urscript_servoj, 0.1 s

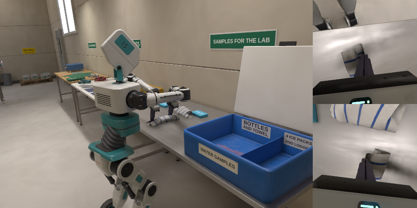R joints 88 21 -95 79 -85 65 70, 545 -7 36, 9 33 -94, -23 -91 -34, 3. L joints 99 6 -106 102 -87 90 -100, 376 38 36, 7 28 -96, 24 93 29, 2. Torso joints 300. Base. Camera -794 -1277 687, 66 70 -28, 71 -70 -7
servoj([1.5284, 0.3674, -1.6527, 1.3728, -1.4759, 1.1359, 1.2272]) # right
rq_move(250) # right
servoj([1.7280, 0.1062, -1.8539, 1.7860, -1.5245, 1.5673, -1.7433]) # left
rq_move(251) # left
set_torso([0.300])
set_base([0.000, 0.000, 0.0000])

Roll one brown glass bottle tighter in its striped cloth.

servoj([1.5242, 0.3188, -1.6511, 1.3295, -1.4790, 1.1341, 1.2331]) # right
rq_move(199) # right
servoj([1.7282, 0.1793, -1.8557, 1.8293, -1.5355, 1.5469, -1.7711]) # left
rq_move(200) # left
set_base([0.000, 0.000, 0.0002])
